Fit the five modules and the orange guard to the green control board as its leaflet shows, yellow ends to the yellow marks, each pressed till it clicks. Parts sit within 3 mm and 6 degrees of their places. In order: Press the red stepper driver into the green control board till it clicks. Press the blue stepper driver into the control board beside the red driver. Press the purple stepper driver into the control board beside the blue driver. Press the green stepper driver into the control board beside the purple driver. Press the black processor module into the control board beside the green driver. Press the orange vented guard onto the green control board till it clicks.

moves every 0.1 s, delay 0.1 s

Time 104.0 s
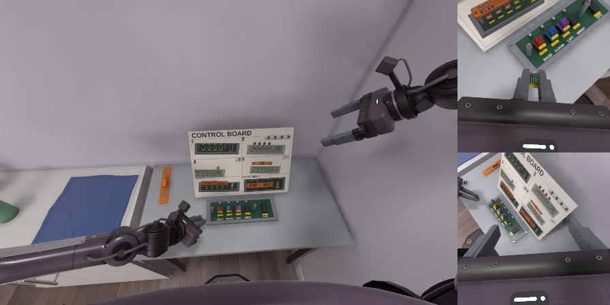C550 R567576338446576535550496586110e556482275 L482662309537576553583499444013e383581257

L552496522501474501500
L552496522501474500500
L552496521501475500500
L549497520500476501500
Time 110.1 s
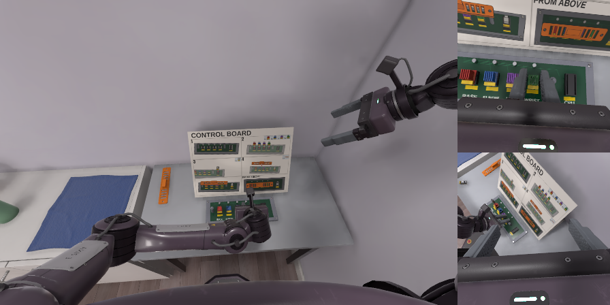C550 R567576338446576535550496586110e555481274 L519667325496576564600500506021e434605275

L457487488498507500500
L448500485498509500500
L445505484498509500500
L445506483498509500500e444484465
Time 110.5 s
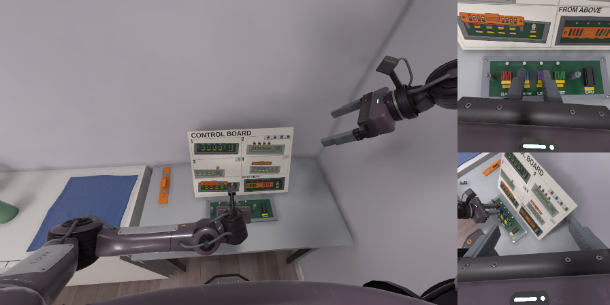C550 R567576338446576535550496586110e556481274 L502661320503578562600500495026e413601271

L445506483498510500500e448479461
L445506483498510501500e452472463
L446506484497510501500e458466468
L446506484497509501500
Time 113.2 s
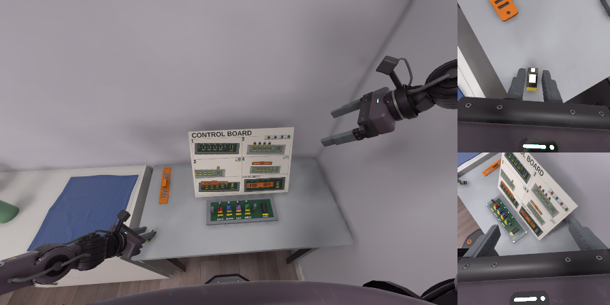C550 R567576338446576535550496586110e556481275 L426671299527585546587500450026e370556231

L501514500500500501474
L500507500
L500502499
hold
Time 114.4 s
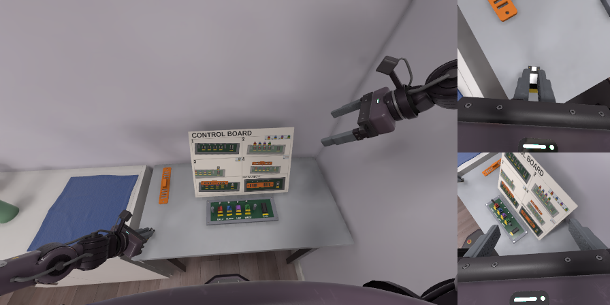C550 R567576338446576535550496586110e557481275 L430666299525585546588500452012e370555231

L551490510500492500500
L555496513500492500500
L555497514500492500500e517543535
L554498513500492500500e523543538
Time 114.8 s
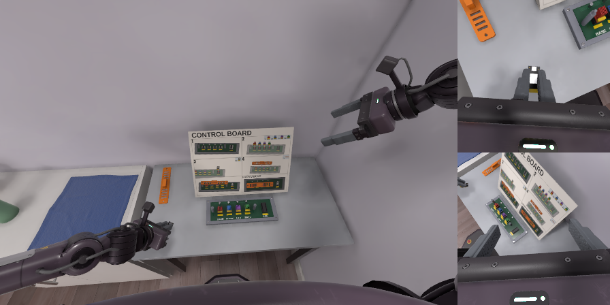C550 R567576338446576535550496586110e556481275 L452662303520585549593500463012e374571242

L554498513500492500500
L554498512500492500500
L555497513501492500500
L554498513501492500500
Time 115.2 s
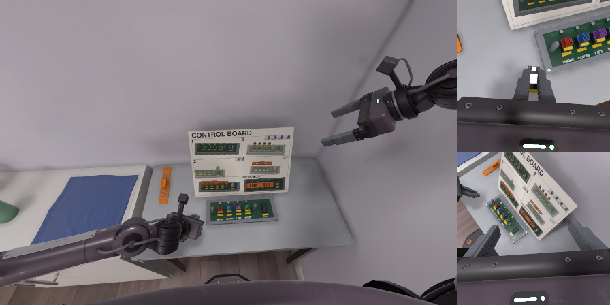C550 R567576338446576535550496586110e556481275 L476661310514585551597500475012e389590257

L555498512500492500500
L554497512500492500500
L554497512500492500500
L554498513500492500500
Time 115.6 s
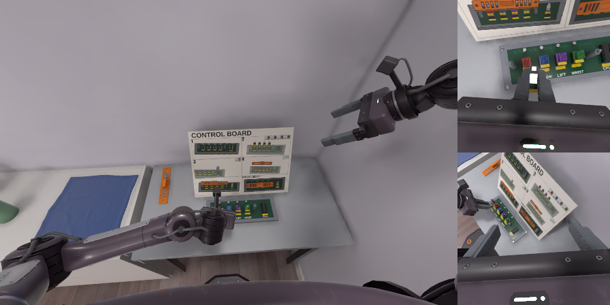C550 R567576338446576535550496586110e556481275 L500661316507585552599500487012e414606264

L554498513500493500500
L554497513501493499500
L552497511501492499500
L544499510500494499500
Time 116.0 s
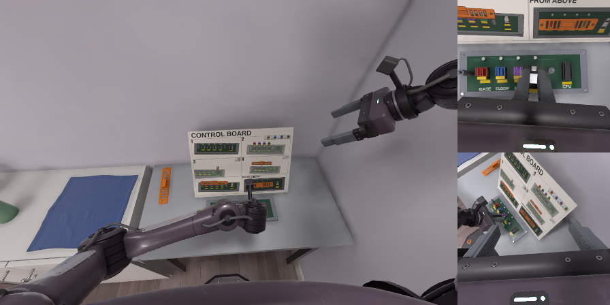C550 R567576338446576535550496586110e555481274 L524660322500585553600501499012e440609272

L534503508500495499500
L520511505
L509517502501499500500
L502519500
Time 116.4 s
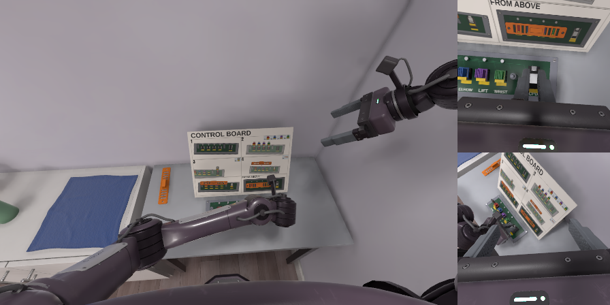C550 R567576338446576535550496586110e555481274 L537664325496585553600500506012e452606274

L500516499500500499500
L499509499
hold
hold
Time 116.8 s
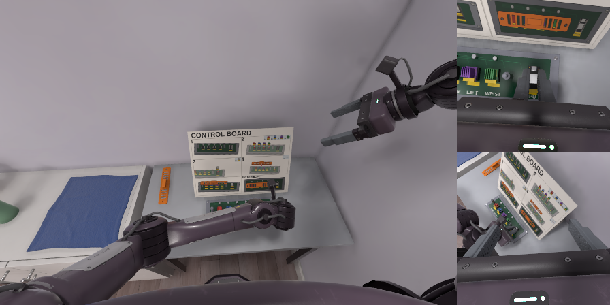C550 R567576338446576535550496586110e555481274 L538669325497585553600500506012e454606274

hold
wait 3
L498499498
hold
hold
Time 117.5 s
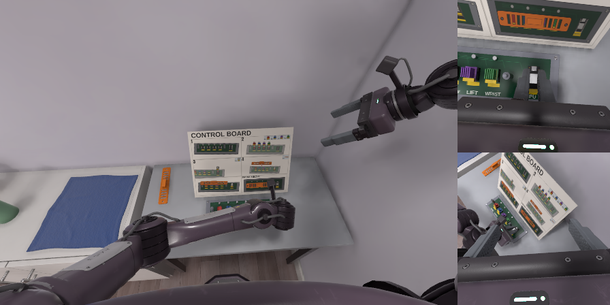C550 R567576338446576535550496586110e555481274 L537669325497585553600500506012e453606274

hold
L499502500
L499504501
L499503500
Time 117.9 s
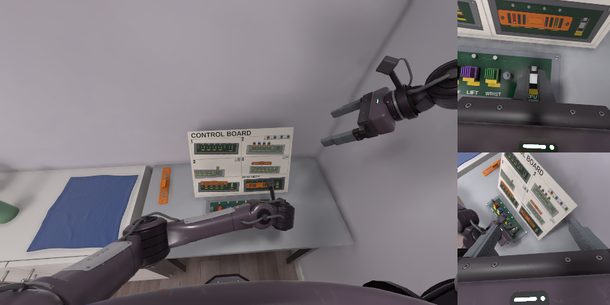C550 R567576338446576535550496586110e555481274 L537671326497585553600500506012e453606275

L499502499
L499503499
L499504499
hold
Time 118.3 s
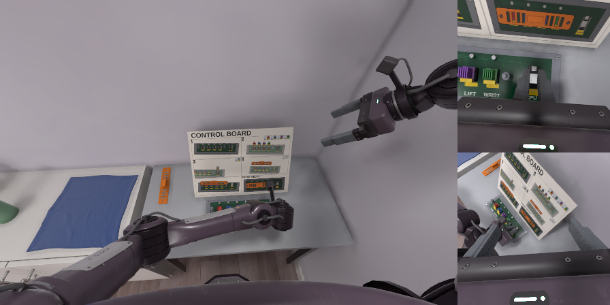C550 R567576338446576535550496586110e555481275 L537672326497585553600500506012e454606275

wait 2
L499503500
L500504501
L500506500
L500509500
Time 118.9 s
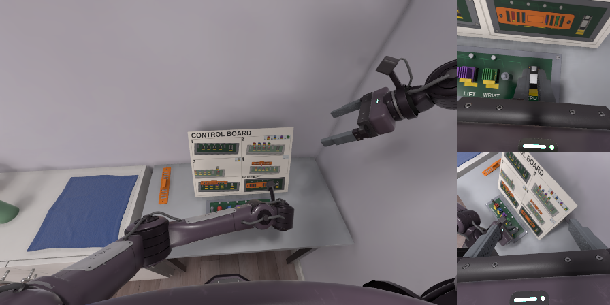C550 R567576338446576535550496586110e556481275 L537672326496585553600500506012e454606275

L499510499
L499510499
L499506499499500500500
L499502499
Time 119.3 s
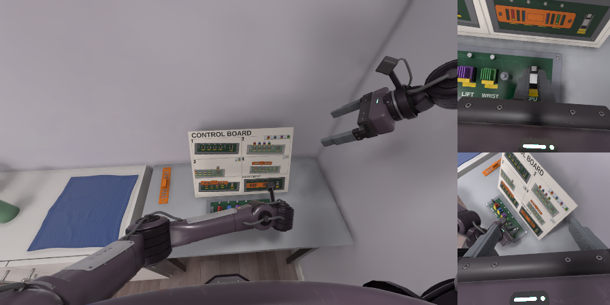C550 R567576338446576535550496586110e556482275 L538673327496584554600500507012e455605276

L499500499
L499498499
L499497499
hold
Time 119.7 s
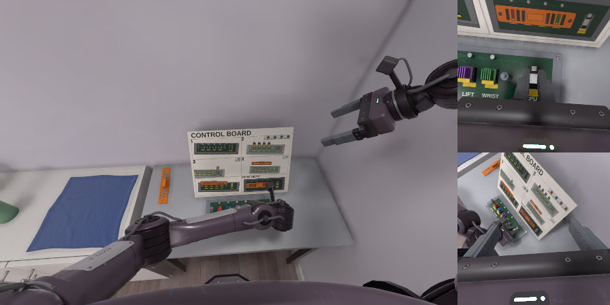C550 R567576338446576535550496586110e555481274 L537673326496585553600500507012e454606275

hold
L499497499500500500510
L499497499500500500508
hold
hold
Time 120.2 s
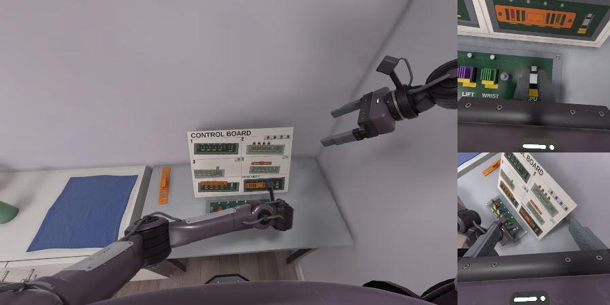C550 R567576337446576535550496586110e555481274 L537673326496585552600500506012e454606274

hold
hold
L499494499
L499482499
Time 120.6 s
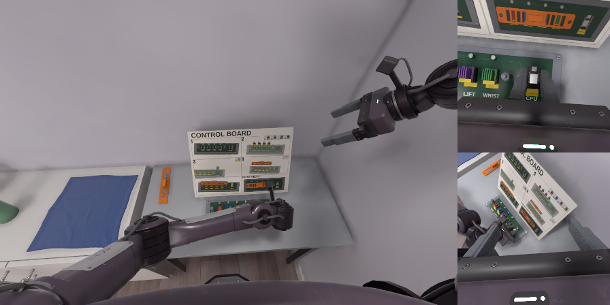C550 R567576338446576535550496586110e555481274 L537672326496585552600500506020e454606275

L491474499500500500509
L477471499501500500500
L461478500502499500500
L448491501502499500500
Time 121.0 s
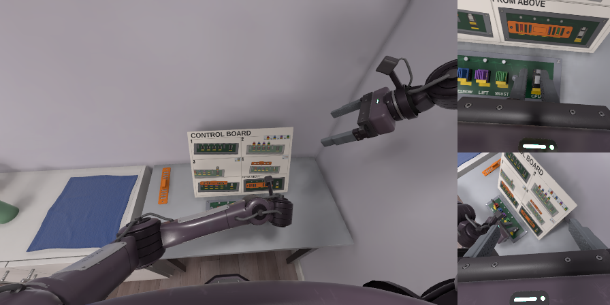C550 R567576338446576535550496586110e555481274 L532662326497585553600500506020e448607274

L442501502502499500500
L441503502502499500500
L442503501502499501500e449493486
L441503501502499501500e450490484
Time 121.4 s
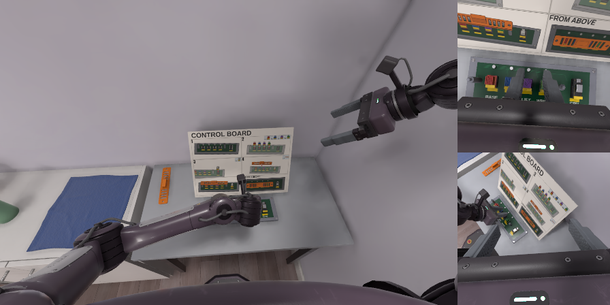C550 R567576338446576535550496586110e556481274 L509661327496583555600500507029e426607271

L441503501502499500500e452484487
L442502502502499500500
L442503501502499500500
L441503501502499500500
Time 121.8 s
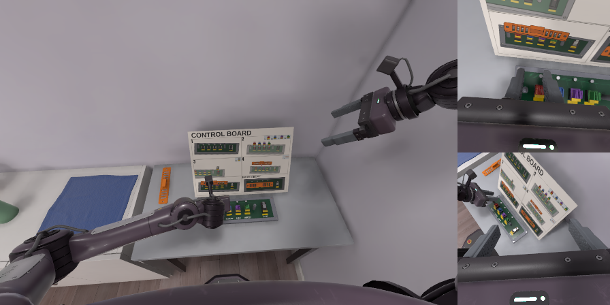C550 R567576338446576535550496586110e556481275 L483662328495582558600500509029e404600265

L441503501502499501500
L442503502
L443504506502499500500
L445505512502499500500
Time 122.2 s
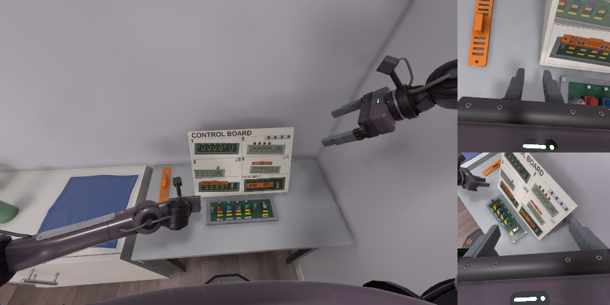C550 R567576338446576535550496586110e556481275 L454664329494580560599500510029e384582256

L449506522502499501500
L455508532503499501500
L464509539
L474508541502499500500
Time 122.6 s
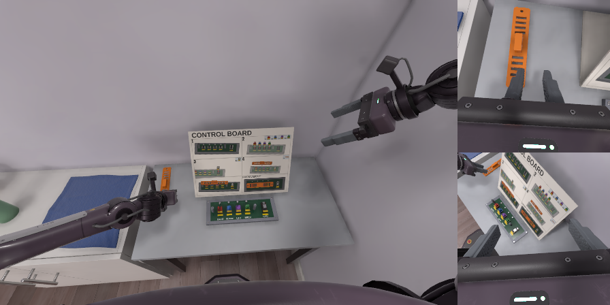C550 R567576338446576535550496586110e556481275 L433667341492577563599500512029e381578254

L483507536
L490504526
L495502513501500500500
L498500504
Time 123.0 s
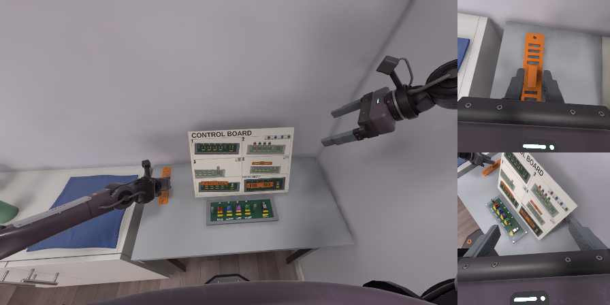C550 R567576338446576535550496586110e556481274 L426670354492577564599500512029e384580258

hold
hold
hold
hold
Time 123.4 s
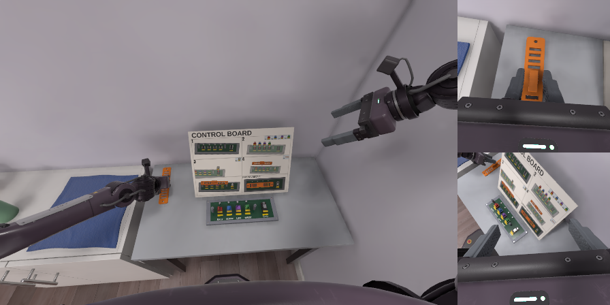C550 R567576338446576535550496586110e556481274 L425670356492576564599500512029e384581259

hold
L502499499
hold
hold
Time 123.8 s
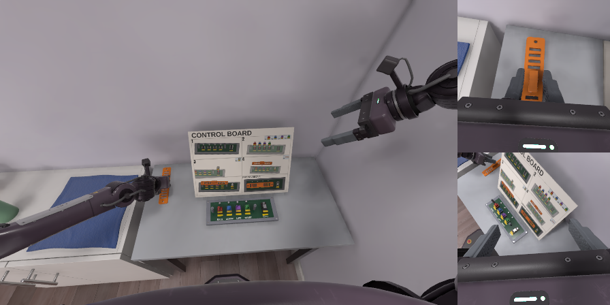C550 R567576338446576535550496586110e556481274 L426670356492576564599500513029e384581259

hold
L500507500
L500515500
L501517499
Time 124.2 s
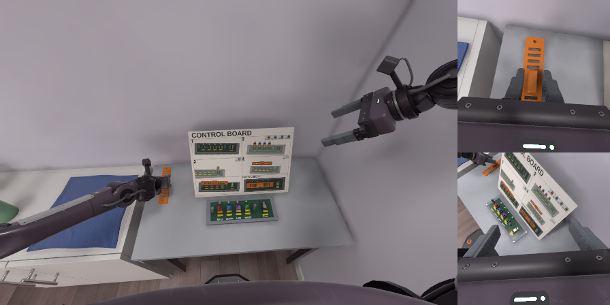C550 R567576338446576535550496586110e556481274 L426673356492576564599500513029e385582260

L500514499500500500471
L501508498
hold
hold
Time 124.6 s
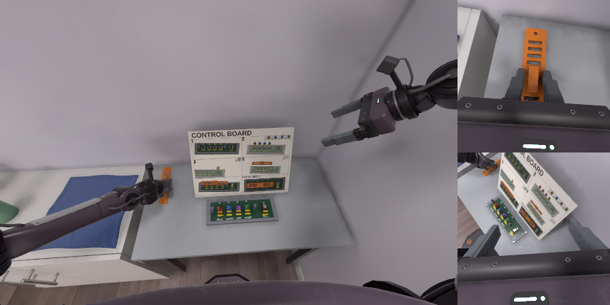C550 R567576337446576535550496586110e556481274 L426678356492576564599500512029e387584260

L499499499
hold
L500497499
L500487499
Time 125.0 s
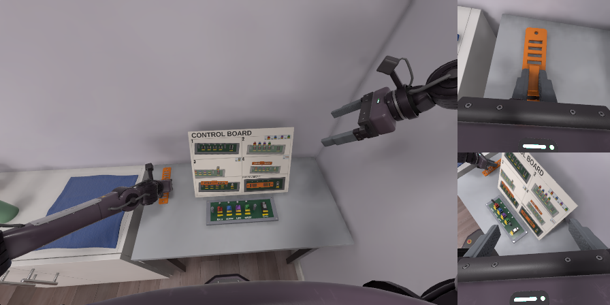C550 R567576338446576535550496586110e556481274 L426678356492576564599500512015e387584260

L501474498
L504464489500505500500
L508462476500511500500
L513474460500517500500
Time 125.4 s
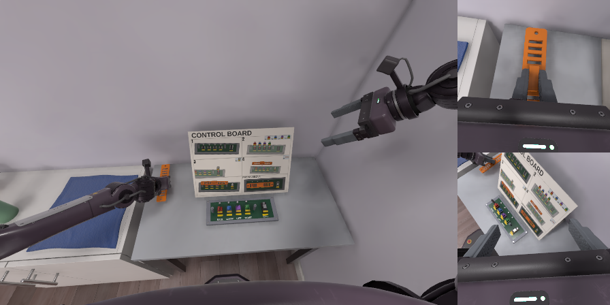C550 R567576337446576535550496586110e556481274 L427666352495576565600500507015e380576254

L517489447500523500500
L521496442500526500500
L524497445501527500500
L531497454500527500500
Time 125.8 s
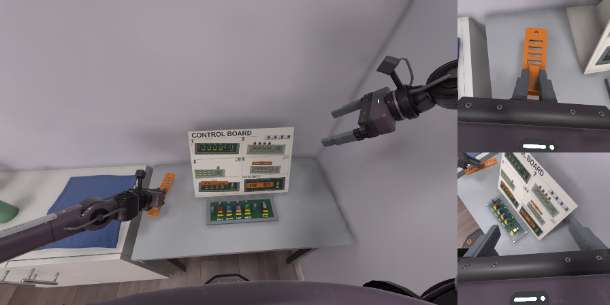C550 R567576338446576535550496586110e556481275 L433661333514576563598500478015e374568245

L538497466500527499500
L547498478500527499500
L554498489500527500500
L559497499500526500500
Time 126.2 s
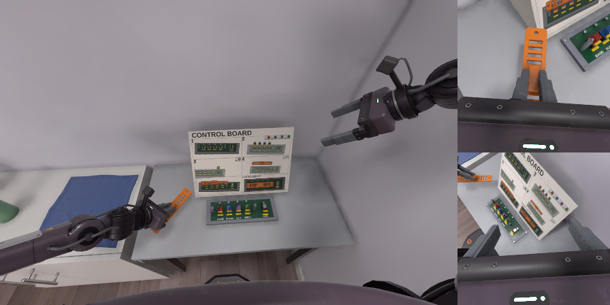C550 R567576338446576535550496586110e556481275 L450660318539576552580500440015e373566242

L560497505499526500500
L561497506499526500500e524521545
L561496506500525500500e530518548
L560497506500525500500
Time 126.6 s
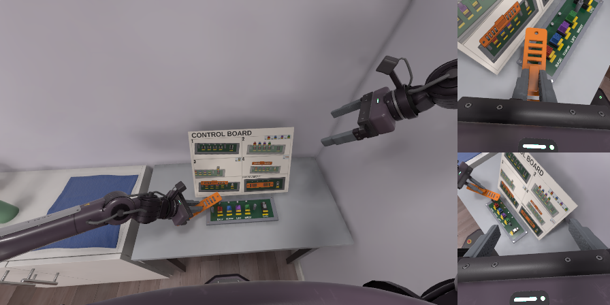C550 R567576338446576535550496586110e556481275 L480659319558576530546500411015e384577262

L557497505500524500500
L549497504500521500500
L539499503501517500500
L523506501501510500500
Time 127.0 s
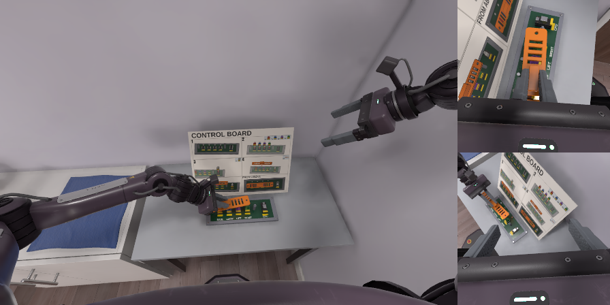C550 R567576337446576535550496586110e556481274 L501658321564576510516500401015e396581276

L509511500500504500500
L501508499
hold
L499500499
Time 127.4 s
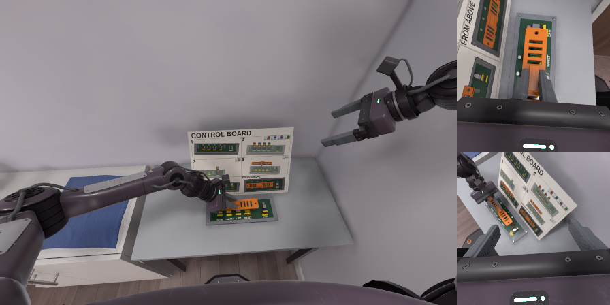C550 R567576337446576535550496586110e556481274 L507662322565576504506500400015e403583281

hold
hold
L500500499500500501500
L500502499500500502500
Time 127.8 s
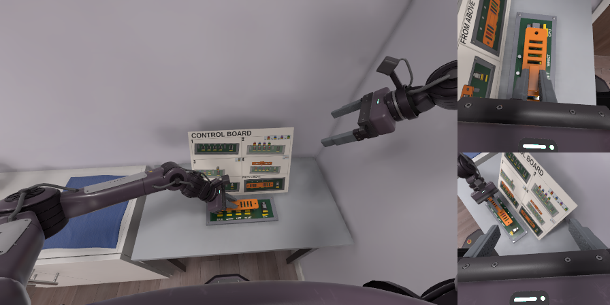C550 R567576337446576535550496586110e556481274 L507662322565576504507500400015e403583281

L500504499
L499506499
L499507499
L499508499
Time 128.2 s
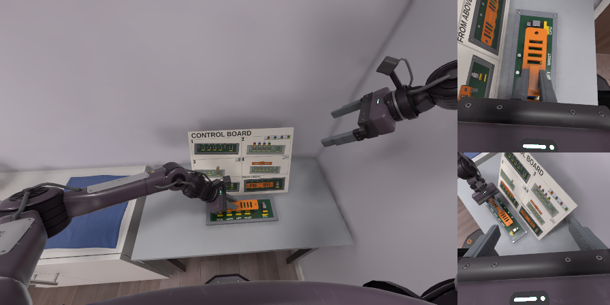C550 R567576337446576535550496586110e556481274 L507664322564577504506500400015e404584281

L499510499
L500509499
L500511499
L500513499
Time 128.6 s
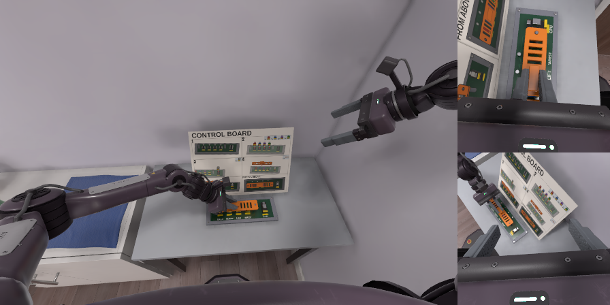C550 R567576338446576535550496586110e556482276 L508666323564576504506500400015e405584282

hold
L500512499
L500509499
L500504499
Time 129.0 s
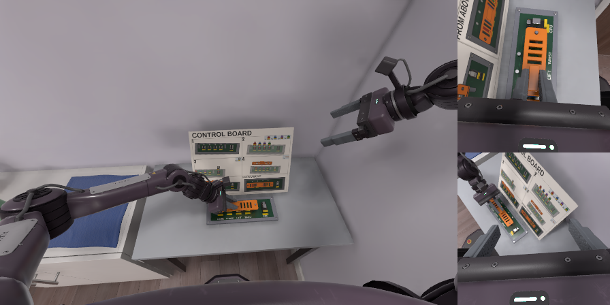C549 R567576338446576535550496586110e557482276 L508666323564576504506500400015e405585282

L500500499
L500497499
L500496499
hold
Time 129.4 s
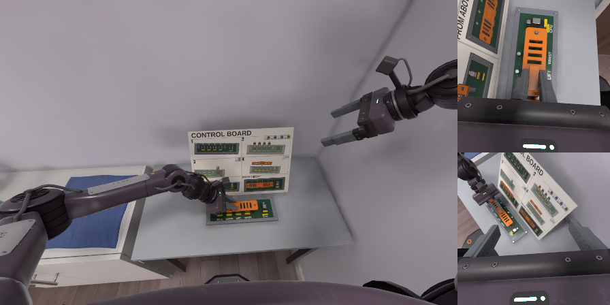C550 R567576338446576535550496586110e556481274 L507666322564577504506500400015e404584281

hold
hold
L500496499500500501510
L500496499500500501508
hold
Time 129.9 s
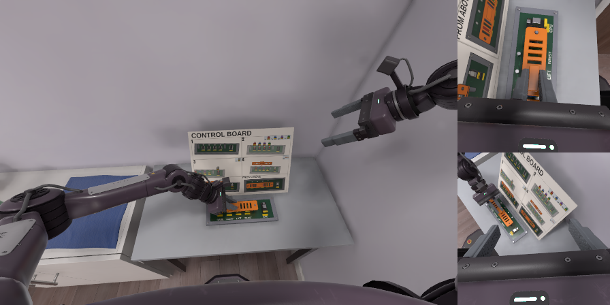C550 R567576337446576535550496586110e556481274 L507666322564577504506500400015e404584281

L499499498500500501500
L498500498
L498491499
L497480498500500500517
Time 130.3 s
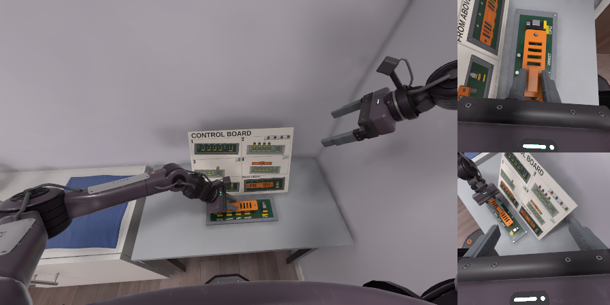C550 R567576337446576535550496586110e556481275 L507664322564577504506500400023e404584281

L492472488
L486469476
L481474469
L480481468
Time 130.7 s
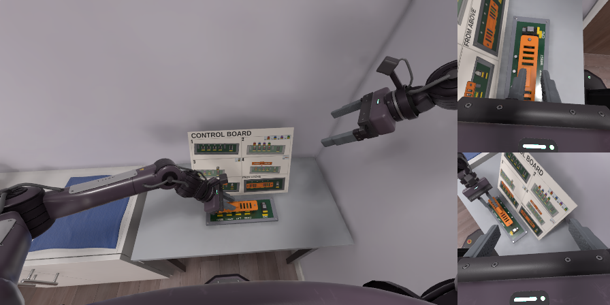C550 R567576337446576535550496586110e556481274 L503652315564577504506500400025e394578276

L484488474
L490493483
L496496491
hold
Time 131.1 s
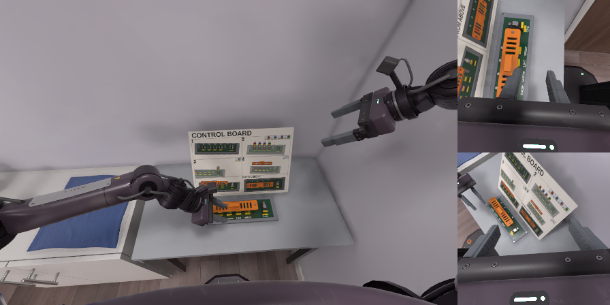C550 R567576338446576535550496586110e556481275 L497647307564577504506500400040e388575271

hold
hold
hold
hold
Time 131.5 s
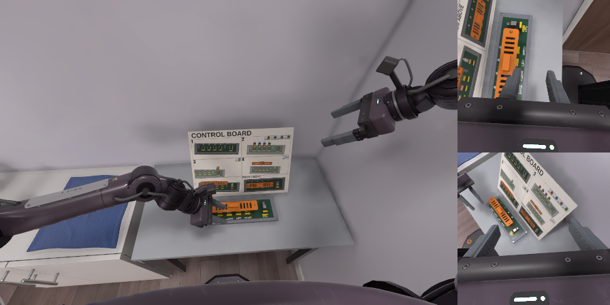C550 R567576338446576535550496586110e556481275 L497647306564577504506500400040e388575270

hold
hold
hold
hold
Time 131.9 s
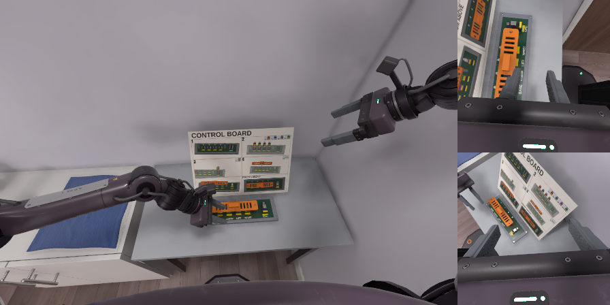C550 R567576338446576535550496586110e556481275 L497647306564577504506500400040e388575270

hold
hold
hold
hold
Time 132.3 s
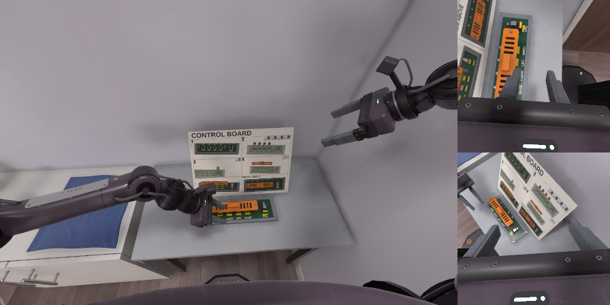C550 R567576338446576535550496586110e556481275 L497647306564577504506500400040e388575270

done
